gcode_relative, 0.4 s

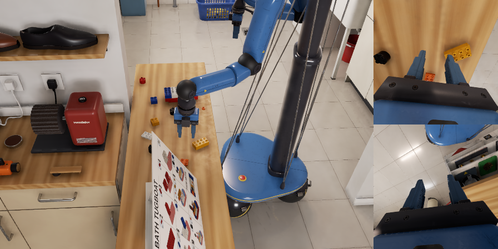R 237 -218 157, 0 0 -100, 0 100 0, 50. L 339 515 63, 0 -1 -100, -99 -15 0, 43. Base. Camera 100 1519 1034, 17 -73 -67, -97 -23 0

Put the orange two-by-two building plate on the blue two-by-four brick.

T2 G91 G1 X-11.2 Y82.8 Z-6.9 A0.3 B-0.1 C-3.0 S43.3
